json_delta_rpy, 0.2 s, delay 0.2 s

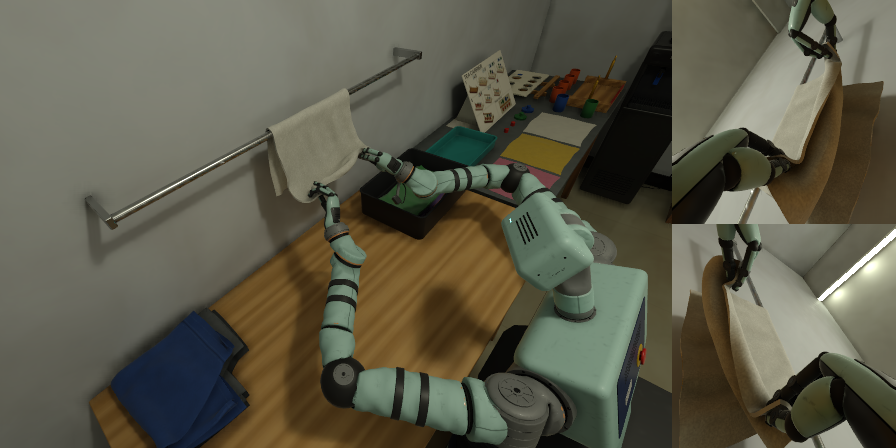R 764 -112 1109, 100 1 0, -1 53 85, 0, tips 12 29 104, 18 37 104, 4 38 104. L 766 104 1092, 100 -1 1, 1 54 -84, 0, tips 17 -58 97, 17 -71 108, 3 -39 102. Base. Camera 204 560 1644, 54 -50 -68, -74 -67 -9

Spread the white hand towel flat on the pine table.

{"right": {"position": {"x": -12.9, "y": -1.4, "z": 18.1}, "rotation": {"roll": 5.2, "pitch": 3.0, "yaw": 1.6}}, "left": {"position": {"x": -13.1, "y": -1.0, "z": 15.8}, "rotation": {"roll": -5.3, "pitch": 3.6, "yaw": -1.7}}}
